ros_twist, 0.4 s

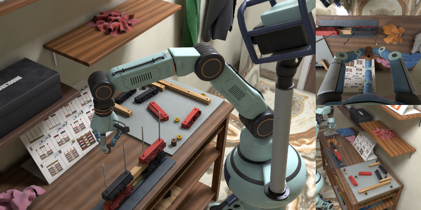R 518 229 351, 1 0 -100, 85 52 1, 21, tips 0 -18 146, 17 9 147, -16 10 147. Base. Camera 220 1181 1289, 10 -78 -61, -99 -12 -1

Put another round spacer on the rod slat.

twist: {linear: {x: 0.010, y: 0.017, z: -0.010}, angular: {x: 0.00, y: 0.00, z: 0.00}}
gripper: {position: 0.006}
thumb: {thumb_x: 0.000, thumb_y: 0.000, thumb_z: 0.000}
index: {index_x: 0.000, index_y: 0.000, index_z: 0.000}
middle: {middle_x: 0.000, middle_y: 0.000, middle_z: 0.000}
cmd_vel: {linear: {x: 0.000, y: 0.000}, angular: {z: 0.000}}
